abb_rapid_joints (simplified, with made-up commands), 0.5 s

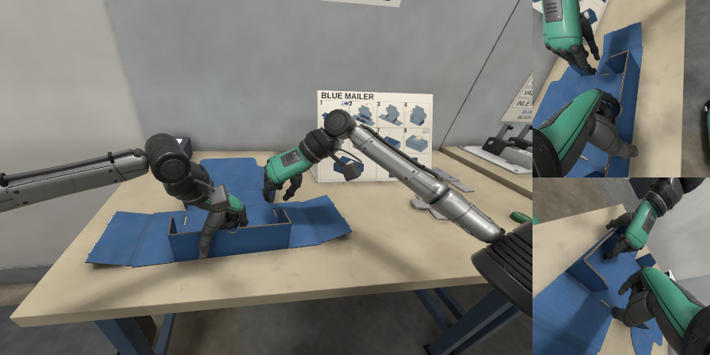R joints 86 40 -54 84 95 -78 -61, 618 -126 60, 25 1 -97, -6 100 -1, 14, tips 15 26 124, 15 67 125, 6 44 68, -10 40 61, -21 40 55. L joints 106 35 -88 101 87 -66 16, 524 6 26, -17 11 -98, -60 78 19, 57, tips 15 3 124, 15 -95 125, 6 -43 74, -10 -40 66, -21 -39 59. Torso joints 125. Base. Camera 221 -15 377, 83 -16 -53, -16 -99 5
T_ROB_R: MoveAbsJ [85.6,40.1,-54.2,84.1,94.6,-78.1,-61.4], v10, fine, tool0;
T_ROB_R: g_MoveTo 14.1;
T_ROB_R: Set_thumb [14.9,26.4,124.5];
T_ROB_R: Set_index [15.3,67.4,125.1];
T_ROB_R: Set_middle [6.1,43.6,68.0];
T_ROB_R: Set_ring [-9.7,40.3,61.3];
T_ROB_R: Set_little [-21.3,39.7,55.2];
T_ROB_L: MoveAbsJ [106.5,34.6,-88.1,100.9,86.7,-65.8,15.9], v10, fine, tool0;
T_ROB_L: g_MoveTo 56.7;
T_ROB_L: Set_thumb [14.7,2.6,124.3];
T_ROB_L: Set_index [14.7,-94.9,125.5];
T_ROB_L: Set_middle [6.1,-43.2,74.3];
T_ROB_L: Set_ring [-9.6,-40.0,65.7];
T_ROB_L: Set_little [-21.1,-39.1,59.1];
Set_torso [124.5];
Set_base [0.0,0.0,0.0];

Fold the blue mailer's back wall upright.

T_ROB_R: MoveAbsJ [93.0,26.7,-54.9,57.4,93.1,-81.9,-74.4], v300, fine, tool0;
T_ROB_R: Set_thumb [15.0,25.9,124.2];
T_ROB_R: Set_index [14.9,67.0,125.0];
T_ROB_R: Set_middle [6.2,43.4,73.6];
T_ROB_R: Set_ring [-9.6,40.2,64.5];
T_ROB_R: Set_little [-21.3,39.1,59.1];
T_ROB_L: MoveAbsJ [105.7,33.0,-88.9,98.1,88.3,-67.2,13.6], v30, fine, tool0;
T_ROB_L: g_MoveTo 60.1;
T_ROB_L: Set_thumb [10.9,1.1,124.3];
T_ROB_L: Set_index [18.3,-105.2,123.6];
T_ROB_L: Set_middle [6.0,-43.4,73.8];
T_ROB_L: Set_ring [-9.7,-40.1,66.3];
T_ROB_L: Set_little [-20.9,-39.0,59.0];
Set_torso [123.6];
Set_base [0.1,0.0,0.0];
